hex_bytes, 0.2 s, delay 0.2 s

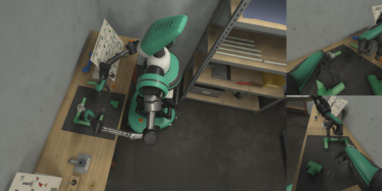R -205 1207 564, 29 92 -25, -67 0 -74, 30, tips 15 15 124, 15 78 125, 6 43 74, -10 40 66, -21 39 59. L -269 1205 427, 14 86 49, 91 8 -41, 23, tips 15 -20 124, 15 -74 125, 7 -43 74, -10 -40 66, -21 -39 59. Base. Camera 1305, 6 90 42, 100 -7 0

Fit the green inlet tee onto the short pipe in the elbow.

7F17CC8867F48107EAB03800800800800800800800800800800800800800800800800800800800800800C0E800800800800800800800800800800800800800800800800800800
